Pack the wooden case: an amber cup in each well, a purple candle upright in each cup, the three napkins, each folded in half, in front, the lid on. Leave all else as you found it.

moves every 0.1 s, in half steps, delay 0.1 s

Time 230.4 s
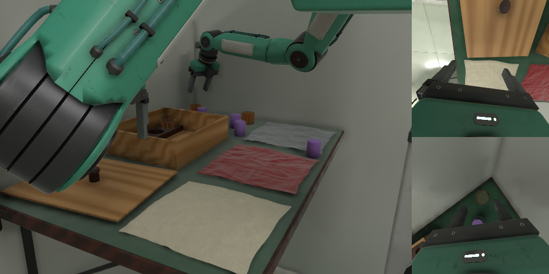C518 R493568610474591533579501561065e577518530 L461555415500600500555500584110e471518324

R494548506
R492546507
R492544507
R494538509
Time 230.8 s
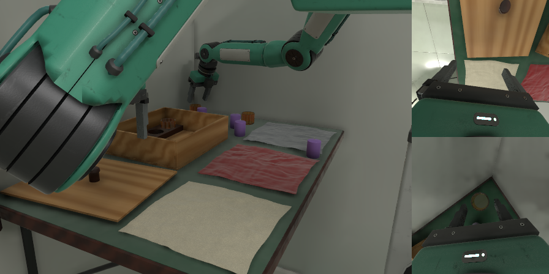C518 R491579612474591533579501561065e572517530 L461555415500600500555500584110e471518324

R495526508
R497516502
R500506500
R502500499
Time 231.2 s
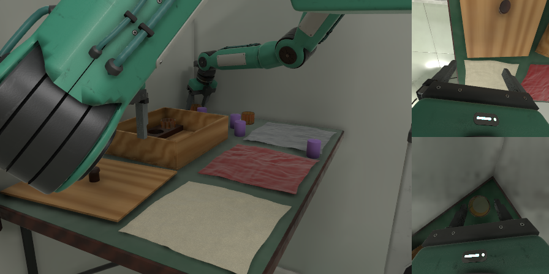C518 R490585614474591533579501561065e569516530 L461555415500600500555500584110e471518324

hold
hold
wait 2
R500496496
hold
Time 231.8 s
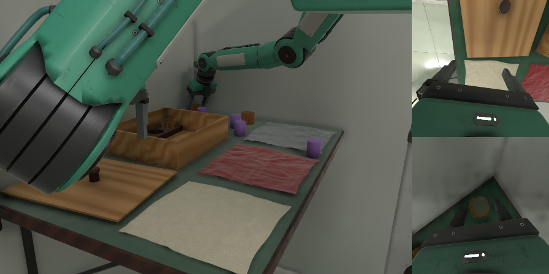C518 R490585613474591533579501561065e569516530 L461555415500600500555500584110e471518324

hold
hold
R502498499500500500497
hold
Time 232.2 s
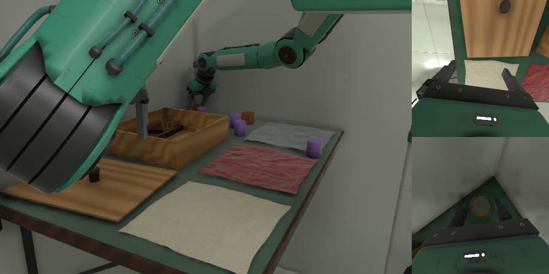C518 R490585613474591533579500561062e569516530 L461555415500600500555500584110e471518324

R502496499500500500497
hold
R502496499500500500497
hold
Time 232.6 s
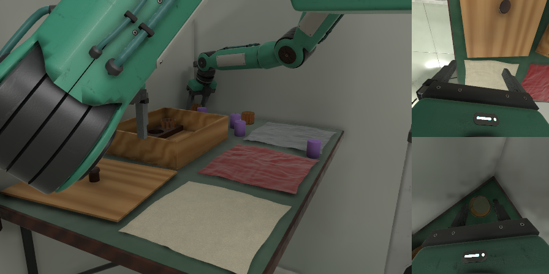C518 R490584613474591533579500561056e568516530 L461555415500600500555500584110e471518324

R502498499500500500497
hold
R501498497501500502497
hold
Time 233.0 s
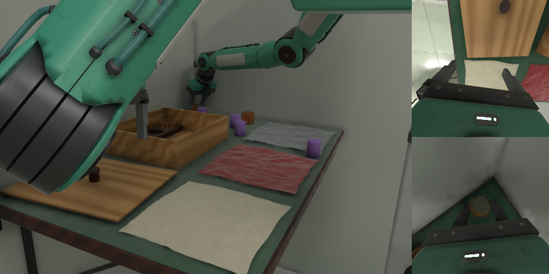C518 R490585613474591533579501561050e569516530 L461555415500600500555500584110e471518324

R502498499500500500497
hold
R501498497500500500497
hold
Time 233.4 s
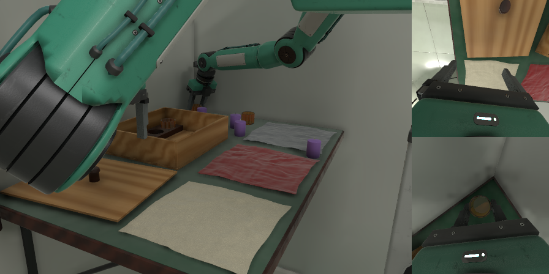C518 R490585613474591533579501561049e568516530 L461555415500600500555500584110e471518324

hold
hold
R503488498
R504476495
R506458494
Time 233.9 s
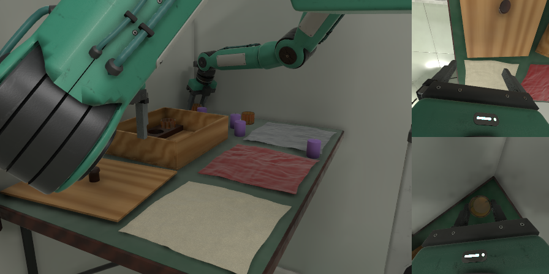C518 R490582613474591533579501561049e570517530 L461555415500600500555500584110e471518324

R506444491
R508434490
R506428491
R502428487500498500500
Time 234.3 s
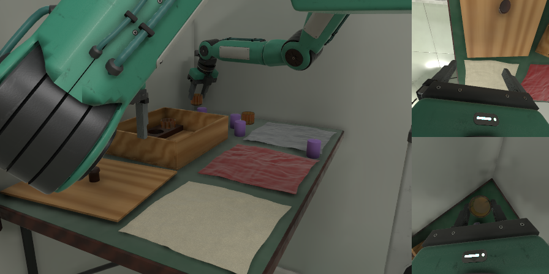C518 R491570611474591533579501561049e575518531 L461555415500600500555500584110e471518324

R498434478
R488452458500496500500
R479472438500492500500
R470488420500488500500e505518481
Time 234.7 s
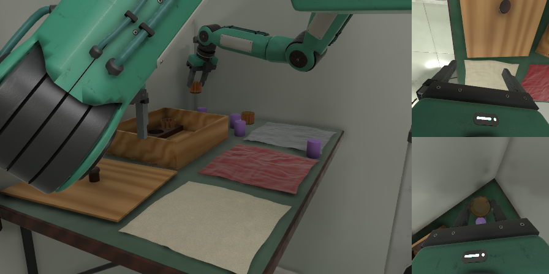C518 R489559603473591532577501564049e577520529 L461555415500600500555500584110e471518324

R466496413500488500500
R464498410500488500500
R465498409500488500500
R467496410500490500500
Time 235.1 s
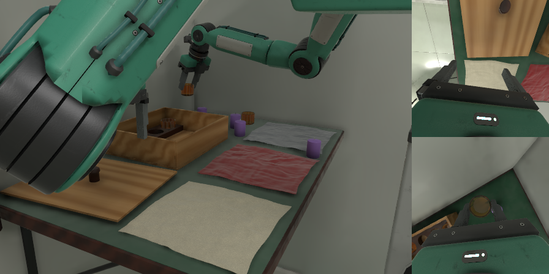C518 R481559585470591530571500570049e578524523 L461555415500600500555500584110e471518324

R465498409500488500500
R465498411500488500500
R466498413500488500500
R467500410500488500500
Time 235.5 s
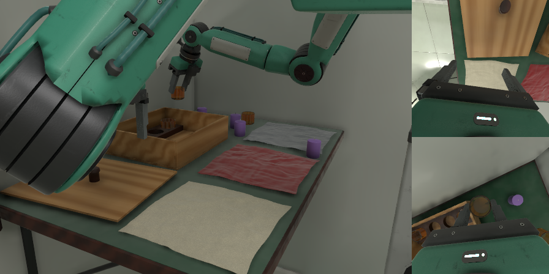C518 R474559565468591528565500576049e576528517 L461555415500600500555500584110e471518324

R467498410500488500500
R467496410500488500500
R465498411498488501500
R465498411498488501500
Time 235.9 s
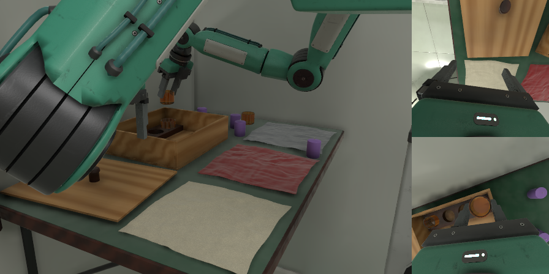C518 R466559546465591524558500581049e572531510 L461555415500600500555500584110e471518324

R468498412500488500500
R468498412500488500500
R468500412500488500500
R469502418500490500500
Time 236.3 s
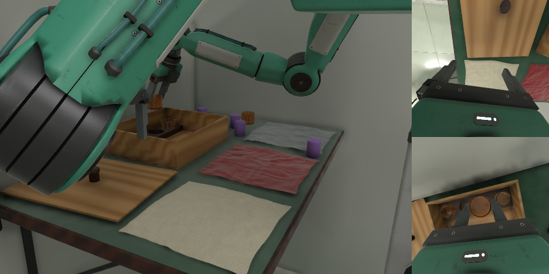C518 R459559527464591521551500586049e568533503 L461555415500600500555500584110e471518324

R472510428500492500500
R480526451500494500500
R486540473500496500500
R490548492498498501500
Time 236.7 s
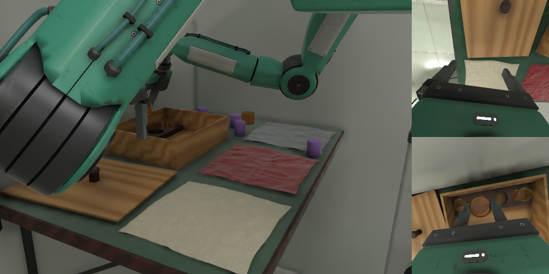C518 R454565516463591520547500588049e564534497 L461555415500600500555500584110e471518324

R494552501
R498546504
R498538504
R498526501
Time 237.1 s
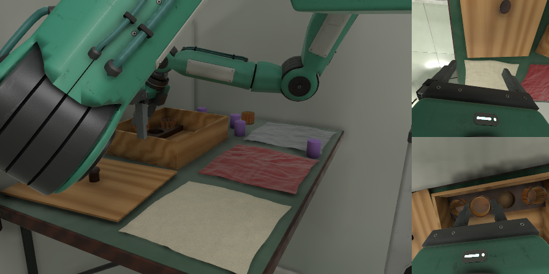C518 R452575517463591519546500589049e565534496 L461555415500600500555500584110e471518324

R500516500
hold
hold
hold
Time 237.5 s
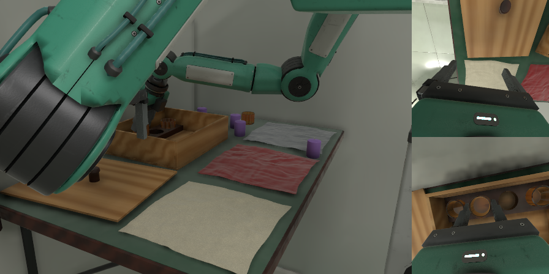C518 R452577516463591519546500589049e564534495 L461555415500600500555500584110e471518324

hold
hold
R504498502
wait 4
R501500502
R502502503
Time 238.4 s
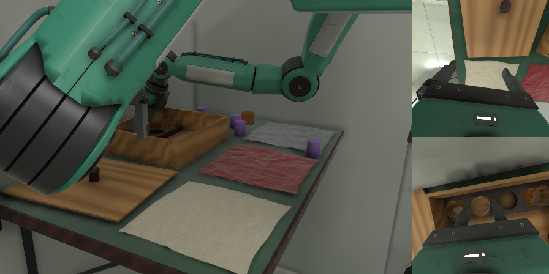C518 R452578517463591519546500589049e565534496 L461555415500600500555500584110e471518324

R502504503
R504508502
R503512501
R503516501
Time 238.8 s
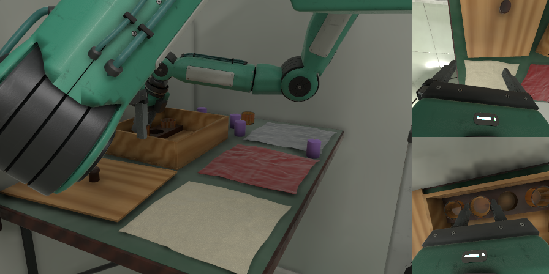C518 R452579517463591519546500589049e565535496 L461555415500600500555500584110e471518324

R503518501
R503514501
R502508499
R502504499
